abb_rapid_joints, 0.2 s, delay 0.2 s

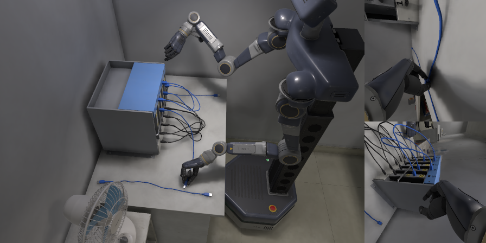R joints 9 49 22 78 41 -103 -117, 622 -251 315, 71 7 -70, -5 100 5, 9, tips 16 30 124, 16 64 125, 6 43 75, -10 41 66, -21 39 60. L joints -20 -9 16 87 -48 -37 4, 461 315 14, 19 70 -69, -97 24 -2, 0, tips 15 -36 124, 16 -58 126, 6 -44 68, -10 -40 60, -21 -40 54. Torso joints 631. Base. Camera 391 948 1234, 8 -63 -77, -99 -11 -2
T_ROB_R: MoveAbsJ [8.8,48.5,22.0,77.6,40.9,-102.7,-117.0], vmax, fine, tool0;
T_ROB_R: g_MoveTo 8.7;
T_ROB_R: Set_thumb [15.6,30.0,124.4];
T_ROB_R: Set_index [15.6,64.1,125.4];
T_ROB_R: Set_middle [6.4,43.4,74.5];
T_ROB_R: Set_ring [-9.9,40.6,66.1];
T_ROB_R: Set_little [-21.4,38.8,59.7];
T_ROB_L: MoveAbsJ [-20.0,-9.1,15.9,86.9,-48.1,-36.7,4.2], vmax, fine, tool0;
T_ROB_L: g_MoveTo 0.0;
T_ROB_L: Set_thumb [14.8,-36.3,124.2];
T_ROB_L: Set_index [15.7,-57.8,125.9];
T_ROB_L: Set_middle [6.1,-43.6,67.7];
T_ROB_L: Set_ring [-10.0,-40.5,60.5];
T_ROB_L: Set_little [-21.2,-39.8,54.3];
Set_torso [630.7];
Set_base [0.0,0.0,0.0];

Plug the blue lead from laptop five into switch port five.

T_ROB_R: MoveAbsJ [8.9,48.6,22.0,77.5,40.9,-102.7,-117.0], vmax, fine, tool0;
T_ROB_R: Set_thumb [15.8,30.0,124.3];
T_ROB_R: Set_index [15.4,64.1,125.3];
T_ROB_R: Set_middle [6.4,43.3,74.6];
T_ROB_R: Set_little [-21.2,38.8,59.8];
T_ROB_L: MoveAbsJ [-20.1,-9.5,16.2,91.2,-44.1,-39.4,-0.6], vmax, fine, tool0;
T_ROB_L: g_MoveTo 0.1;
T_ROB_L: Set_thumb [14.8,-42.3,122.2];
T_ROB_L: Set_index [16.7,-49.8,122.9];
T_ROB_L: Set_middle [6.2,-44.6,64.4];
T_ROB_L: Set_ring [-10.0,-41.5,57.5];
T_ROB_L: Set_little [-21.2,-40.8,52.3];
